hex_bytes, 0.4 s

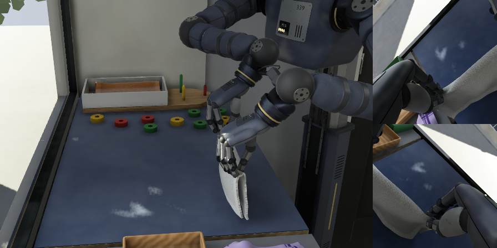R 99 464 1020, 0 100 -2, -97 0 -26, 1, tips 15 36 125, 23 51 126, 5 53 126, -12 47 122, -28 49 109. L 111 464 836, 0 100 1, 100 0 -9, 0, tips 15 -36 125, 22 -49 125, 3 -52 126, -12 -47 122, -28 -49 110. Base. Camera 1544, 0 40 92, 100 -1 0

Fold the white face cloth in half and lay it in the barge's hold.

8818646E38007F08C2FFF80080080080080080080080080080080080080080080075A7146D88037FF7E2FFF800800800800800800800800800800800800800800800800800800
